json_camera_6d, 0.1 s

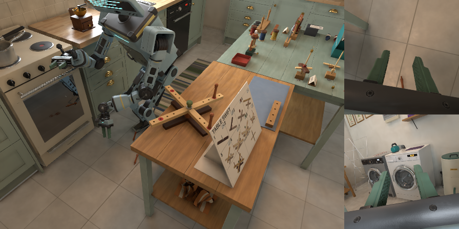R -679 -279 1323, -2 54 -84, -100 -4 0, 42. L -463 154 1614, 5 98 19, -83 -6 55, 41. Base. Camera 1661, 3 -75 -67
{"right": {"position": [-0.679, -0.279, 1.323], "rotation": [0.031, -0.840, -0.542, -0.999, -0.036, -0.002], "gripper": 0.042}, "left": {"position": [-0.463, 0.154, 1.614], "rotation": [-0.554, 0.184, -0.812, -0.831, -0.062, 0.553], "gripper": 0.041}, "base": [0.000, 0.000, 0.000]}

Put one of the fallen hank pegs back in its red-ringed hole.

{"right": {"position": [-0.678, -0.279, 1.323], "rotation": [0.032, -0.840, -0.542, -0.999, -0.037, -0.002], "gripper": 0.042}, "left": {"position": [-0.437, 0.152, 1.651], "rotation": [-0.476, 0.303, -0.825, -0.877, -0.101, 0.469], "gripper": 0.041}, "base": [0.000, 0.000, 0.000]}
